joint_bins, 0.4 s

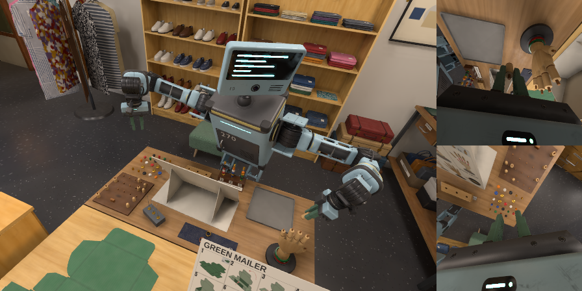R joints 152 69 -103 106 -71 106 -10, 430 -388 1119, 0 0 -100, 76 -65 0, 26. L joints 126 102 -92 116 115 -89 -67, 337 451 998, 6 -42 -91, 99 13 0, 16. Torso joints 417. Base. Camera 1003 341 1703, -71 -36 -60, -51 85 10

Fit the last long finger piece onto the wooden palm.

128 128 128 128 128 128 128 61 128 128 128 128 128 128 128 0 128 132 149 128
